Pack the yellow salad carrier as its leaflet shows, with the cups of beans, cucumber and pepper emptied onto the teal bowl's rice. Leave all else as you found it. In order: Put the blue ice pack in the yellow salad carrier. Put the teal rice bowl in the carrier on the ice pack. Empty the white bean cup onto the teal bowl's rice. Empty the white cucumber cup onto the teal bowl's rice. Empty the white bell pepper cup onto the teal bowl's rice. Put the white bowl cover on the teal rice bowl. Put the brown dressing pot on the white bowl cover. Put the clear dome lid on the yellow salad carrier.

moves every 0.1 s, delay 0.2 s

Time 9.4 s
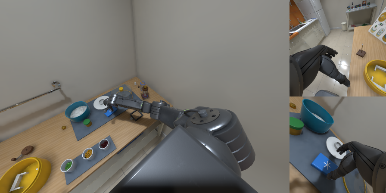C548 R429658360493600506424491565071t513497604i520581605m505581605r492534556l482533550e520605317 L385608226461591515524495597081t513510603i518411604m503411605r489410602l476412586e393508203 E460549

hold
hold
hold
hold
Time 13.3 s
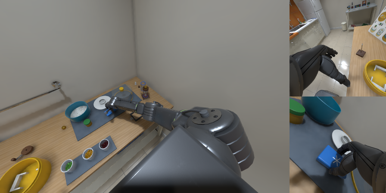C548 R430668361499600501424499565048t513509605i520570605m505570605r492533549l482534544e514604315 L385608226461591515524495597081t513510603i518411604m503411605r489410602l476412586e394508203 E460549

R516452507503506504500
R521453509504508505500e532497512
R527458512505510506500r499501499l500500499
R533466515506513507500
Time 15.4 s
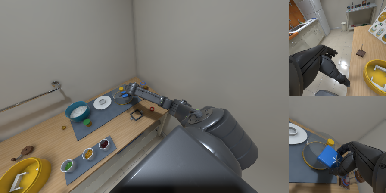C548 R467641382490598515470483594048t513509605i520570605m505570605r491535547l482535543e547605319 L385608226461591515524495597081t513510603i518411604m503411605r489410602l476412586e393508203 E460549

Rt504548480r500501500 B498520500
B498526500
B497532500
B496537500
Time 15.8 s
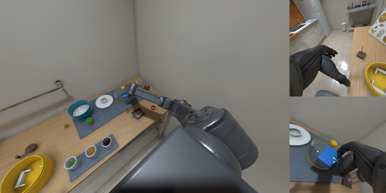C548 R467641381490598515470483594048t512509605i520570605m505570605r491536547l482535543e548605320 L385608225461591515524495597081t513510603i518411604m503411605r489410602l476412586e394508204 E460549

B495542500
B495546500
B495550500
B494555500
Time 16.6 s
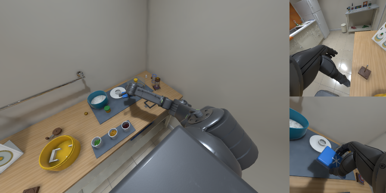C548 R467641382490598515470483594000t514543595i518550602m504552600r491536547l482535543e547605319 L385608226461591515524495597081t513510603i518411604m503411605r489410602l476412586e393508203 E460549

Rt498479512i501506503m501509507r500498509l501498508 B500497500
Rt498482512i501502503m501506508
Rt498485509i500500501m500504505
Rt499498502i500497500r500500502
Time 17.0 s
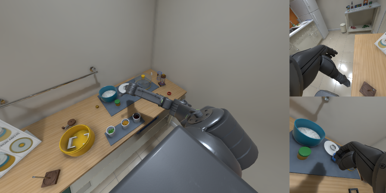C547 R474638387493598518470481593004t514536602i520554605m505551604r491534554l482533548e563606332 L391612231464592517523491597081t513510603i518411604m503410605r489410602l476412586e408509218 E460549

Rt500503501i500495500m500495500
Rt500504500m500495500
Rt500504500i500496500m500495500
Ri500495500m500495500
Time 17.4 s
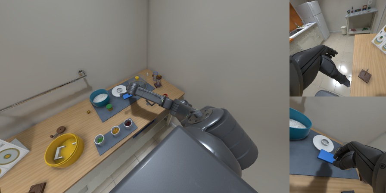C549 R464642378489598514471484594001t513534605i520549605m505547605r491534556l482533550e540605312 L383606223460591513524496597081t513510603i518411604m503410605r489410602l476412586e387508195 E460549

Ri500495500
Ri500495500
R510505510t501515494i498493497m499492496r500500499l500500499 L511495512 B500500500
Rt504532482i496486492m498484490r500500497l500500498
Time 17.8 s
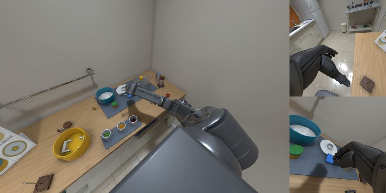C548 R469640383491598515470482594000t513535605i520544606m505543606r491534556l482533550e549605322 L386608227461591515524494597081t513510603i518411604m503410605r489410602l476412586e395508206 E460549

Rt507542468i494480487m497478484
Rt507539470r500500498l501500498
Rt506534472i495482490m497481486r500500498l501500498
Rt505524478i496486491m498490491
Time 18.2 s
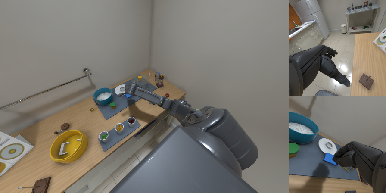C548 R467640381490598515470483594000t513552598i519539603m504533600r491534553l482533548e548605319 L385608225461591515524494597081t513510603i518411604m503410605r489410602l476412586e394508203 E460549

R507501504501500501500t503511491i499495496m499502500
R510500504503500502500t499480509i504515503m501525509r500500501l500500501
R519498505508500504500t496448513i504539505m502545510r500501503l500500503
R530496506512501506500t495443511i502541503m500545508r500500504
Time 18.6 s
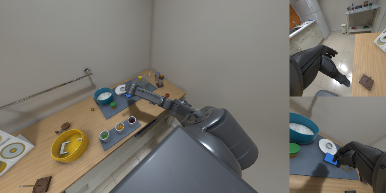C548 R468641382489598516471481594000t516557595i521540601m504533598r492534552l483533547e548605318 L385608225461591515524495597081t513510603i518411604m503410605r489410602l476412586e393508202 E460549

R543496510515501507500t496452505i500528500m499534503r500500502
R552497513516500507500t500478498i498512498m498515499r500500501
R557499516515500506500m499506499
R558500518512500504500i498502500m500503499
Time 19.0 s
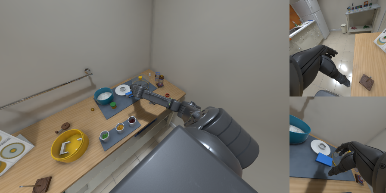C548 R481639386482593532473464590066t511500606i523579605m504579606r492534555l482533550e562605315 L385608226461591515524494597081t513510603i518411604m503410605r489410602l476412586e393508203 E460549

R557502518508501502500e538484491
R557503518t501500500m501500500e534479495
R556504518500501500500i499500500e531475499
R556505518497501499500t501500499m501499500e528471503
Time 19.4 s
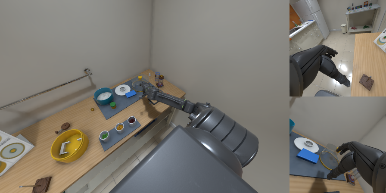C548 R503640394479588542475453585072t512497605i521581605m504582605r492534555l482533550e577599311 L385608226461591515524495597081t513510603i518411604m503410605r489410602l476412586e393508203 E460549

R553506518493501499500t501500499e523468508
R548506516491500499500
R537505513491500499500i499500501
R526503509493500499500
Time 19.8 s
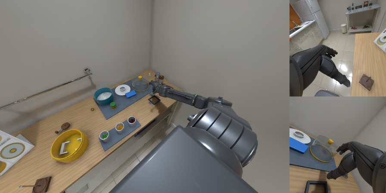C548 R520642399480591536475459588071t512498605i521581605m505581605r492534555l482533550e585588312 L385608226461591515524495597081t513510603i518411604m503410605r489410602l476412586e393508203 E460549

R515501504
hold
hold
hold
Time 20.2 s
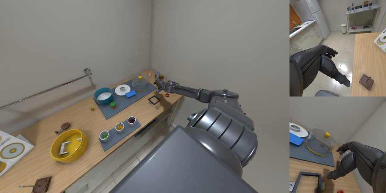C548 R527643402480593530475465590071t513497604i520582606m505581605r492534555l482533550e587583315 L385608226461591515524495597081t513510603i518411604m503410605r489410602l476412586e393508203 E460549

R500499499
hold
B501500502
B506501513
B513502531
B521504548
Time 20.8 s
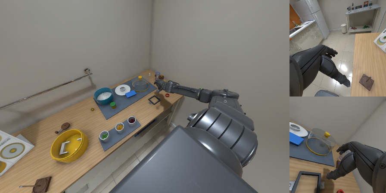C548 R527643402481593530475465590071t513497604i520581606m505581605r492534555l482533550e586583316 L385608226461591515524495597081t513510603i518411604m503410605r489410602l476412586e392508202 E460549

B525505558
B527506561
B525505557
B520504546
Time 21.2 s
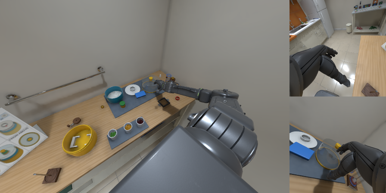C548 R526644402481593530475465590071t513497604i520581606m505581605r492534555l482533550e583583317 L384608226461591515524495597081t513510603i518411604m503410605r489410602l476412586e392508201 E460549

B513502530
hold
hold
hold
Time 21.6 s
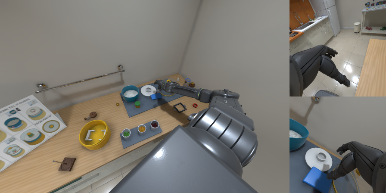C549 R528643401481593530475465590071t513497604i520581606m505581605r492534555l482533550e589582314 L386608225461591515524495597081t513510603i518411604m503410605r489410602l476412586e394508202 E460549

hold
hold
hold
hold
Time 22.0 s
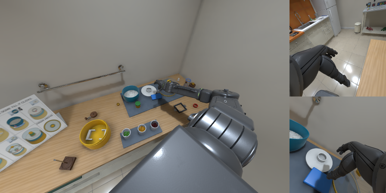C548 R526643402480593531475465590071t513497604i520581606m505581605r492534555l482533550e586583315 L385607226461591515524495597081t513510603i518411604m503410605r489410602l476412586e392508203 E460549

hold
hold
hold
hold
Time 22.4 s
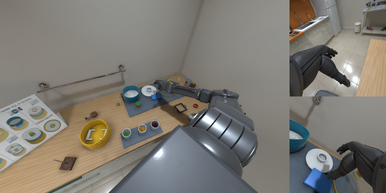C548 R527643402481593530475465590071t513497604i520581606m505581605r492534555l482533550e587583315 L385608226461591515524495597081t513510603i518411604m503410605r489410602l476412586e393508203 E460549

hold
R500504499498500500500
R500510499494500500500
R501521499488500499500
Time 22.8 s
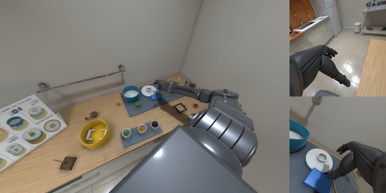C548 R527644402481593530475466590071t513497604i520581606m505581605r492534555l482533550e587583315 L385608226461591515524495597081t513510603i518411604m503410605r489410602l476412586e393508203 E460549

R501530500483500498500
R502537501479500498500
R502537502479501498500
R502528501483501499500
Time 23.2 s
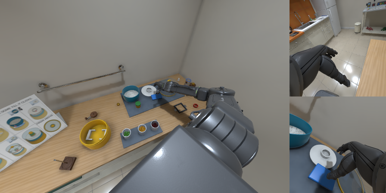C548 R527652401482597516474480595071t513497604i520581606m505581605r492534555l482533550e581581321 L385608226461591515524495597081t513510603i518411604m503410605r489410602l476412586e393508203 E460549

R500519500489500499500
R500509498494500500500
hold
hold
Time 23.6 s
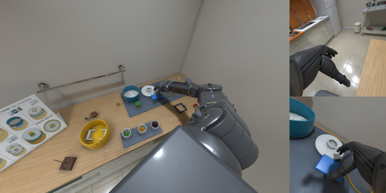C548 R528663401483598496475499597071t513497604i520581606m505581605r492534555l482533550e575583324 L385608225461591515524495597081t513510603i518411604m503410605r489410602l476412586e393508203 E460549

hold
hold
hold
R500499499
hold
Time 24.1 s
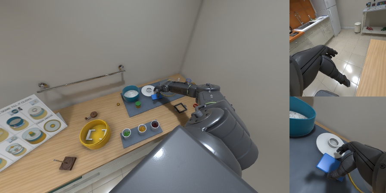C548 R528663401483598496475500597071t513497604i520581606m505581605r492534555l482533550e575583325 L385608226461591515524495597081t513510603i518411604m503410605r489410602l476412586e393508203 E460549

hold
R499499498
Re499508496
Re499516491
Re498523487
Re496527485
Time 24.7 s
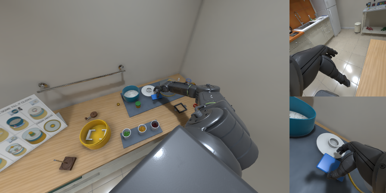C548 R527663401483598496475500597071t513497604i520581606m505581605r492534555l482533550e575585323 L385608226461591515524495597081t513510603i518411604m503410605r489410602l476412586e393508203 E460549

Re493529484
R501499499e489531483
Re485531482
Re480531483
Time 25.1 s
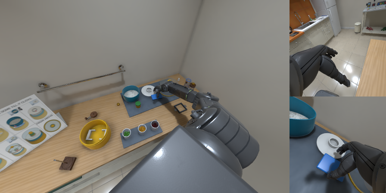C548 R527663401483598495475500597071t513497604i520581606m505581605r492534555l482533550e573595318 L385608226461591515524495597081t513510603i518411604m503410605r489410602l476412586e393508203 E460549

Re476530483
Re472529484
Re468527486
Re464524488
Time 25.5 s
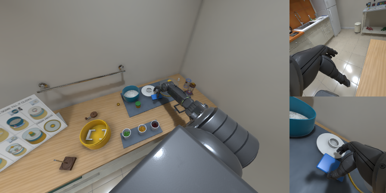C548 R527663401483598495475500597071t513497604i520581606m505581605r492534555l482533550e565605312 L385608226461591515524495597081t513510603i518411604m503410605r489410602l476412586e393508203 E460549

Re468517492
R500499499
hold
hold
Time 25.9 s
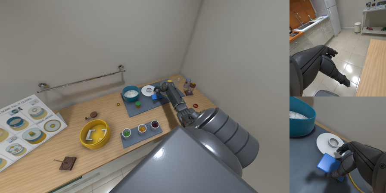C548 R527663401483598495475500597071t513497604i520581606m505581605r492534555l482533550e555612308 L385608226461591515524495597081t513510603i518411604m503410605r489410602l476412586e393508203 E460549

hold
R500499499502500497500t500502501i500501500m500499501
R500499499503500494500t500507501i500498500m500496500r500500499l500500499
R500500497506501489500t500501500i500499500m500499500r500500501l500500501
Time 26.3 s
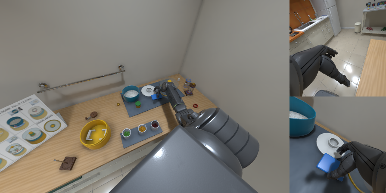C548 R527663401484599496475500597071t513498605i520582606m505581605r492534555l482533550e555612308 L385608226461591515524495597081t513510603i518411604m503410605r489410602l476412586e393508203 E460549

R500501497508502484500t500502500m500498500r500499500l500500501
R500502496511502481500t500497499m500502500r500500501
R499502497512502479500
R499502496512501479500
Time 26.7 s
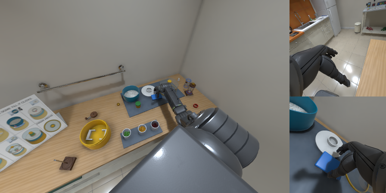C548 R528664401504600507476495597067t513500605i520581606m505579605r492534556l482533551e554615305 L385608226461591515524495597081t513510603i518411604m503410605r489410602l476412586e393508203 E460549

R499502497512502479500i500499500
R500503497512502479500l500500499
R500504497512502478500
R500504497512502478500
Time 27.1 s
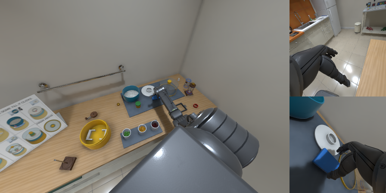C548 R529665401526595519476488596069t513499604i520580606m505580605r492534556l482533550e550618301 L385608226461591515524495597081t513510603i518411604m503410605r489410602l476412586e393508203 E460549

R500505497511502480500
R500509499509501484500
R500512500506501488500t500504500i500499499m500497500
R500514501t500506500i500497499m500495500
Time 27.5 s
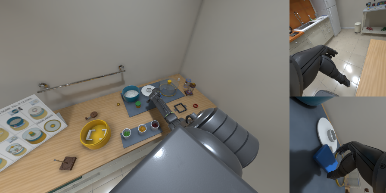C548 R529666401548583529475481595069t513499604i520580606m505580605r492534556l482533550e545620298 L385608226461591515524495597081t513510603i518411604m503410605r489410602l476412586e393508203 E460549

R500514501502500497500t500506500i500496500m500495500
R500510502t500506500i500494500m500495500
R500507501t500506500i500494500m500495500
Rt500505500i500495500m500495500
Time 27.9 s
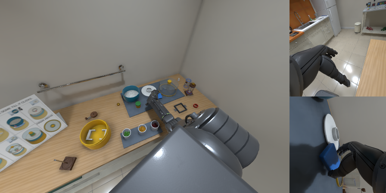C548 R529671401553578532474479594057t513505604i519575605m505575605r492534556l482533550e542620299 L385608226461591515524495597081t513510603i518411604m503410605r489410602l476412586e393508203 E460549

Rt500499500i500494500m500495500
R501500499t501506500i500497500m500498500r500500499
Rt502519498i500492500m500493499r500500498l500500499
Rt503531495i499487499m500488498r500500497l501500498
